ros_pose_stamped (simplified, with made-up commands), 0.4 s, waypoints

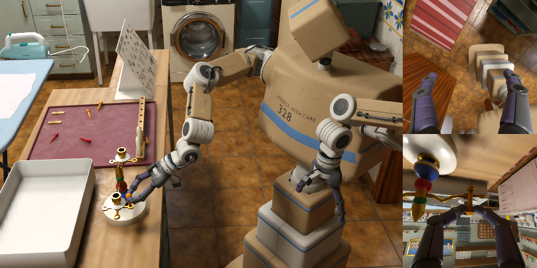R 632 -186 979, 71 -34 -61, 43 90 0, 12, tips 0 -15 146, 0 14 146. L 261 229 1040, 0 0 -100, 0 -100 0, 126, tips 0 75 146, 0 -74 147. Base. Camera 1038 713 1894, -49 -65 -58, -79 61 -1
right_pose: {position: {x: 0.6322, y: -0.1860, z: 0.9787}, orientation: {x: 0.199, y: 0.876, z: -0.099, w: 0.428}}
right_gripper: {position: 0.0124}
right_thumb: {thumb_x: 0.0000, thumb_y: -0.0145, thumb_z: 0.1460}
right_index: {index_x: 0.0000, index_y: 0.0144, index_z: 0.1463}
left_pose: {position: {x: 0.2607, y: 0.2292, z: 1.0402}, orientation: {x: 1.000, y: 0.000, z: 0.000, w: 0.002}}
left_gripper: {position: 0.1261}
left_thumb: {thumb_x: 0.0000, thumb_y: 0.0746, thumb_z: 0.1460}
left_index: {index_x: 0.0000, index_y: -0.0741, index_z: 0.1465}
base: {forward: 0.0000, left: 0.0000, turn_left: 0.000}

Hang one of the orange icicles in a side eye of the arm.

right_pose: {position: {x: 0.6326, y: -0.1855, z: 0.9493}, orientation: {x: 0.199, y: 0.876, z: -0.099, w: 0.428}}
right_gripper: {position: 0.0000}
right_thumb: {thumb_x: 0.0000, thumb_y: -0.0100, thumb_z: 0.1444}
right_index: {index_x: 0.0000, index_y: 0.0079, index_z: 0.1439}
left_pose: {position: {x: 0.2607, y: 0.2291, z: 1.0402}, orientation: {x: 1.000, y: 0.000, z: 0.000, w: 0.002}}
